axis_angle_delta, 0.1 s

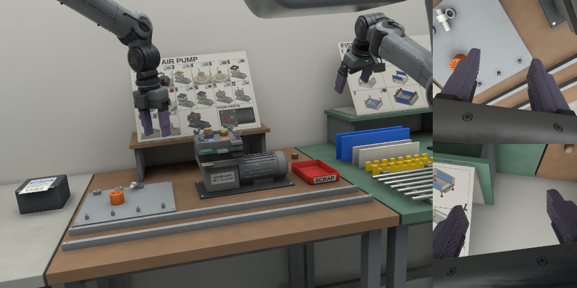R 416 -287 1135, 60 -8 -79, -17 96 -23, 94. L 364 349 1063, 5 -5 -100, -69 -72 0, 57. Base. Camera -669 340 1268, 96 -15 -24, -17 -98 -9

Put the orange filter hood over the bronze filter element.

right position: 0.0 0.0 0.0; rotation: -0.82 -0.13 -0.56 0.1
left position: -0.1 5.3 -2.1; rotation: 0.74 0.65 0.17 1.0
base: 0.0 0.0 0.0
